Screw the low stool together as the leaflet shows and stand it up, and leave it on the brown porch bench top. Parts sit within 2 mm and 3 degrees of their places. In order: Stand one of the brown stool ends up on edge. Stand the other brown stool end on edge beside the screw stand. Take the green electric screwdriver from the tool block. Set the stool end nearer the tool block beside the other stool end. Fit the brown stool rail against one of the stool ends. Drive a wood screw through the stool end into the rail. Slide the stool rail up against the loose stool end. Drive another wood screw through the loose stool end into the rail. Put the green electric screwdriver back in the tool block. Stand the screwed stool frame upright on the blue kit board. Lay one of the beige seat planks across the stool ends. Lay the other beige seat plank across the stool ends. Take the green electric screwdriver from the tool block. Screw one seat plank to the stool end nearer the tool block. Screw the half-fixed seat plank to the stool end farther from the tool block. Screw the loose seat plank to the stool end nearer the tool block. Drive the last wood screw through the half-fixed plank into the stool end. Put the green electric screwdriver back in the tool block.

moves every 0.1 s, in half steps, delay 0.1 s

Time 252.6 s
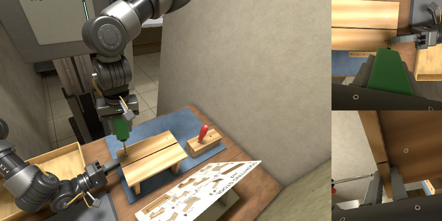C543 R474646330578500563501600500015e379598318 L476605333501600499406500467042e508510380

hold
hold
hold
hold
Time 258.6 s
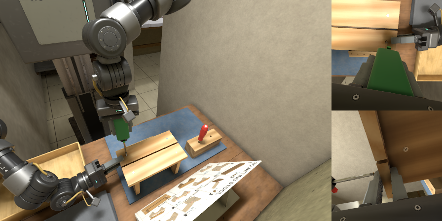C543 R473646331579500561501600500015e377599319 L476606333501600499406500467042e508511380

hold
hold
hold
hold
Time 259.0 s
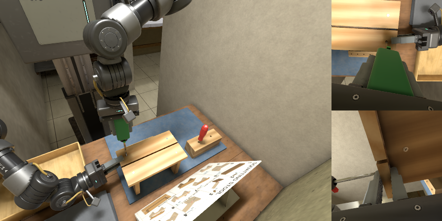C543 R473646331579500561501600500015e377599319 L476606334501600499406500467042e508511380

hold
hold
hold
hold
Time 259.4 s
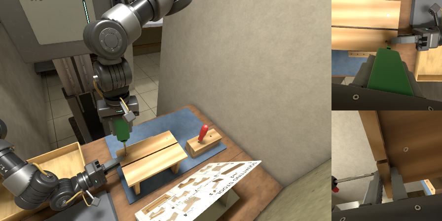C543 R473646331579500561501600500015e377599319 L476607334501600499406500466042e508512380

hold
hold
hold
hold
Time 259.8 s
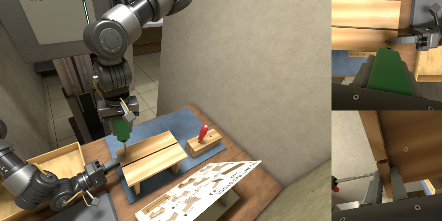C543 R473646331579500561501600500015e377599319 L476607334501600499406500466042e508512380

hold
hold
hold
hold
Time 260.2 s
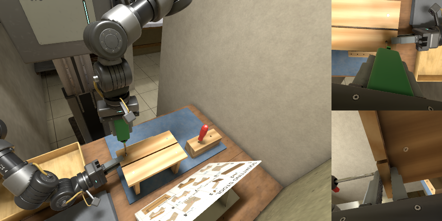C543 R473646331579499561501600500015e377599319 L476607334501600499406500466042e508512380

hold
hold
hold
hold
